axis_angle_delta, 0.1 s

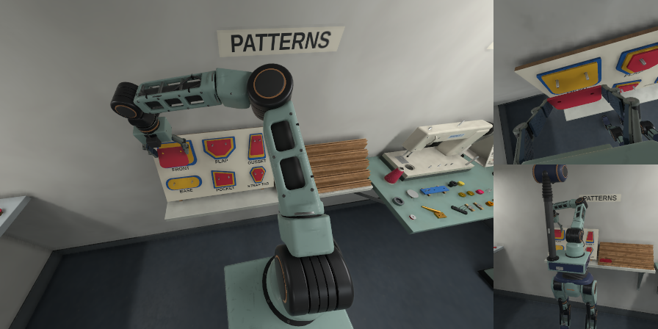R 533 340 305, 33 -1 -94, -1 -100 1, 110. Base. Head -10 48. Camera -2 121 772, 66 -12 -74, -18 -98 0

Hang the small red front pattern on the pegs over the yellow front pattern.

position: 1.0 0.0 -0.4; rotation: 0.44 -0.84 0.31 0.5; gripper: 9.8
base: 0.0 0.0 0.0
